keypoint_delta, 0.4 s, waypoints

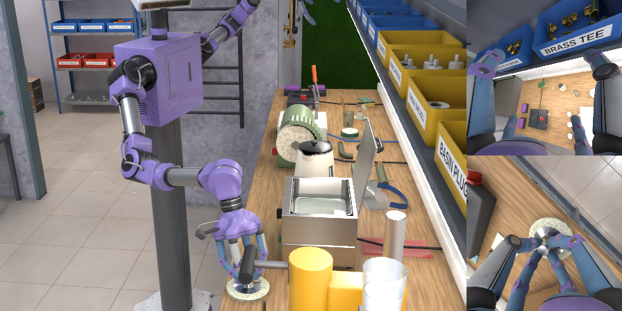R 16 840 1228, 20 93 -31, 25 26 93, 21, tips 0 -21 180, 22 0 179, 0 20 180, -19 0 180. L 405 272 2554, 79 55 28, 41 -13 -90, 195, tips 0 110 179, 110 0 179, 0 -110 179, -110 0 179. Camera 888, -1 37 93, 100 3 0

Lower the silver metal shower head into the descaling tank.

R500500500504505516495496483t500527485i467501479m500465477r532499477 L500500500
